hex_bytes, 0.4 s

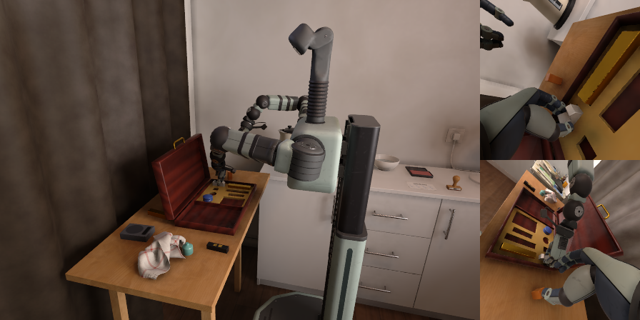R 4 472 1427, 0 100 0, -76 0 -65, 40, tips 13 13 104, 20 65 106, 5 66 105, -8 34 55. L -93 607 1346, -18 98 5, -21 1 -98, 14, tips 11 -24 104, 20 -50 106, 5 -51 105, -8 -36 46. Base. Camera 637, 0 34 94, 100 -1 0

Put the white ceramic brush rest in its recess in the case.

80080080080080080081B800800800800800800800800800800800800800800800800800800C8D7F78A982781079A81A8037A981A800800800800800800
